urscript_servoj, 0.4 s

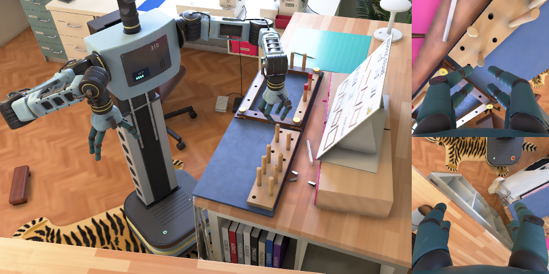R joints 115 69 -87 111 109 -111 -44, 401 -301 1218, 0 0 -100, 0 100 0, 112, tips 19 -66 131, 19 66 131, -19 66 131, -19 -66 131. L joints 78 50 -71 91 -98 100 -67, 518 260 1061, 0 1 -100, -27 -96 0, 24, tips 18 20 131, 19 -20 131, -19 -21 131, -19 21 131. Torso joints 768. Base. Camera 1310 -572 2049, -61 40 -69, 62 78 -9
servoj([2.0074, 1.2030, -1.5136, 1.9331, 1.8971, -1.9432, -0.7742]) # right
rq_move(0) # right
set_thumb([0.019, -0.066, 0.131]) # right
set_index([0.019, 0.066, 0.131]) # right
set_middle([-0.019, 0.066, 0.131]) # right
set_ring([-0.019, -0.066, 0.131]) # right
servoj([1.3648, 0.8708, -1.2432, 1.5891, -1.7067, 1.7422, -1.1632]) # left
rq_move(199) # left
set_thumb([0.018, 0.020, 0.131]) # left
set_index([0.019, -0.020, 0.131]) # left
set_middle([-0.019, -0.021, 0.131]) # left
set_ring([-0.019, 0.021, 0.131]) # left
set_torso([0.768])
set_base([0.000, 0.000, 0.0000])

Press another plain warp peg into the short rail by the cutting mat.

servoj([2.0069, 1.2028, -1.5137, 1.9320, 1.8975, -1.9428, -0.7748]) # right
servoj([1.3671, 0.8592, -1.2450, 1.5773, -1.7143, 1.7352, -1.1648]) # left
set_thumb([0.018, 0.021, 0.131]) # left
set_index([0.019, -0.021, 0.131]) # left
set_middle([-0.019, -0.020, 0.131]) # left
